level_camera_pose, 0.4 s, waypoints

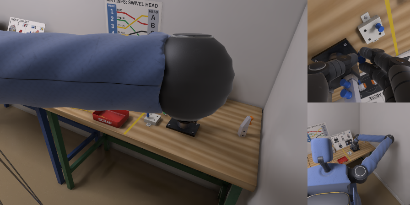R 61 538 815, 19 90 39, -54 -24 81, 0, tips 0 -12 176, 15 11 178, -15 11 178. Base. Camera 673, 3 54 84, 100 -5 0
R515634454519590539446476581000t500500500i500500500m500500500 B500500500

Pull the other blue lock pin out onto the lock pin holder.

R514639468502599510454492588000t500507497i500494498m500495498
